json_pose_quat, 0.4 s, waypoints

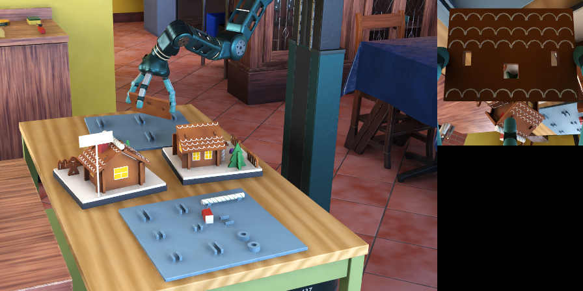R 604 204 172, 30 19 -93, -43 90 4, 140, tips 0 -82 152, 73 42 152, -59 34 156. Base. Camera 1156 2061 783, -37 -86 -36, -92 39 2
{"arm": {"position": [0.604, 0.204, 0.172], "rotation": [0.170, -0.211, 0.961, 0.060], "gripper": 0.140, "thumb": [0.000, -0.082, 0.152], "index": [0.073, 0.042, 0.152], "middle": [-0.059, 0.034, 0.156]}, "base": [0.000, 0.000, 0.000]}

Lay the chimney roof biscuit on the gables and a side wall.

{"arm": {"position": [0.528, 0.299, 0.161], "rotation": [0.064, -0.381, 0.922, 0.026], "gripper": 0.125, "thumb": [0.000, -0.071, 0.155], "index": [0.060, 0.035, 0.156], "middle": [-0.059, 0.033, 0.156]}}
